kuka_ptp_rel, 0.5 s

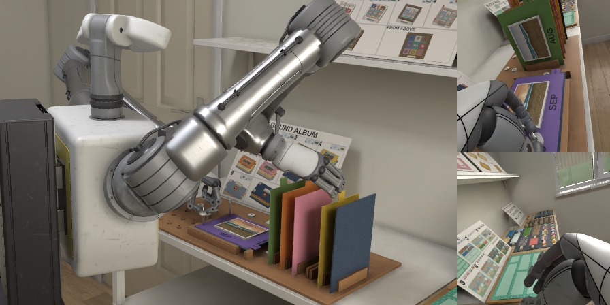R joints 129 32 -108 119 -103 97 23, 544 -78 284, 76 8 -65, 15 -99 5, 12, tips 16 36 134, 25 65 135, 6 65 135, -12 66 131. L joints 68 108 -99 139 91 -19 4, 414 363 76, -14 -17 -98, -79 61 1, 4, tips 17 -36 123, 18 -65 124, 7 -49 68, -11 -47 60. Torso joints 669. Base. Camera -233 -1168 697, 41 87 -26, 91 -42 3

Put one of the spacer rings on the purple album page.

R: GRIP(12.9)
L: PTP_REL {A1 -1.71, A2 -1.19, A3 -0.86, A4 -0.75, A5 -3.22, A6 1.83, A7 1.48}
L: GRIP(0.0)
